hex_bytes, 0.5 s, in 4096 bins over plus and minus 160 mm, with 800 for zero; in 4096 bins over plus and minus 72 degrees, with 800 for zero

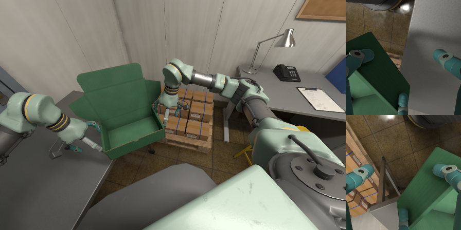R -35 475 413, -18 98 -9, -88 -21 -44, 103, tips 0 -59 146, 52 30 147, -52 30 147. L -335 474 262, 19 98 9, -87 21 -44, 104, tips 0 60 147, 52 -30 147, -52 -30 147. Base. Camera 647, 0 75 66, 100 0 0

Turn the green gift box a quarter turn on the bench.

7FF80080080080080033B80080080080980C7FE8008008008008008008008008003118008008008008008008008008007AF91779D
